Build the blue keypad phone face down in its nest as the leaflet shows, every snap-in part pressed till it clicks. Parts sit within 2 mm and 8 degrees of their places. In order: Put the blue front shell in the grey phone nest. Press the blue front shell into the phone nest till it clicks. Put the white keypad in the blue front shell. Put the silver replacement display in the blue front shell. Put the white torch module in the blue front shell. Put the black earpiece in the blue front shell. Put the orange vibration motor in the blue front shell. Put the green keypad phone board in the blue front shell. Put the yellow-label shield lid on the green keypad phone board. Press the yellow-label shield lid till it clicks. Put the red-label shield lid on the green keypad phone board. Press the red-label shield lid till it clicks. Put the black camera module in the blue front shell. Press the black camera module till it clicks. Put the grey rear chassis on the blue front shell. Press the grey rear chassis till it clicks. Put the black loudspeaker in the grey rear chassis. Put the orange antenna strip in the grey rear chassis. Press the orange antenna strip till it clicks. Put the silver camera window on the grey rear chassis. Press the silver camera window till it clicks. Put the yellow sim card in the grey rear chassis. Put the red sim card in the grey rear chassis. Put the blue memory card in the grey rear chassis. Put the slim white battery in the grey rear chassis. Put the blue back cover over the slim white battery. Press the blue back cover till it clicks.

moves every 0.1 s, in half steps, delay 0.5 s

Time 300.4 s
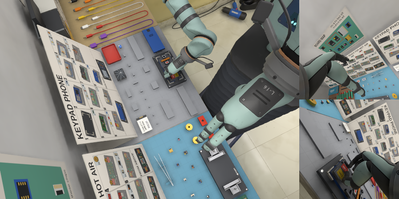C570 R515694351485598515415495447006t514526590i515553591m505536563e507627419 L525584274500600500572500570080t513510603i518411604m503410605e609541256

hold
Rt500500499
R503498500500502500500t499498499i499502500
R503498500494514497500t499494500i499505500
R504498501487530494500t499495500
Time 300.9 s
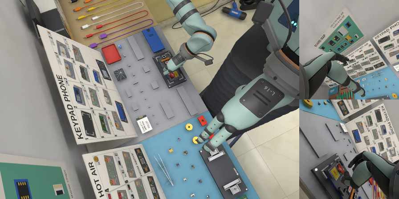C570 R514691353485598515415495447006t515526591i515553592m505536563e506624421 L525584274500600500572500570080t513510603i518411604m503410605e609541256

R507500504480548490500e517526505
R507502504474560487500e527536509
R509502502470564492500e556560524
R511500502469564496500e591584534
R510500504474552498500e600582529
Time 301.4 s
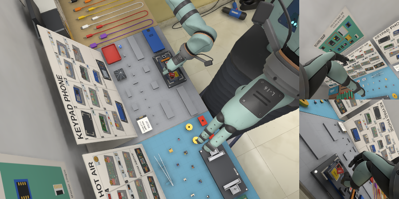C570 R514691353488598513411495454011t514522591i514556592m505536563e507625421 L525584273500600500572500570080t513510603i518411604m503410605e609541256

R509502505483538501500e589566518
R504500504492522503500e554538506
R503498500497508503500
hold
hold
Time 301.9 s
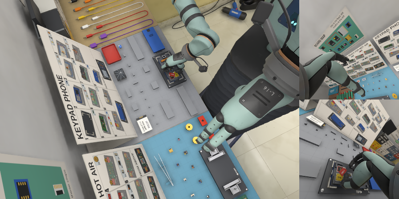C570 R517692353498599490400499509014t514521590i514558592m505536563e520639426 L525584273500600500572500570080t513510603i518411604m503410605e609541256

R501506493
R499514489497500500500e507510493
R500512492e511510497
R503506497e513508501
R503502500e513506501
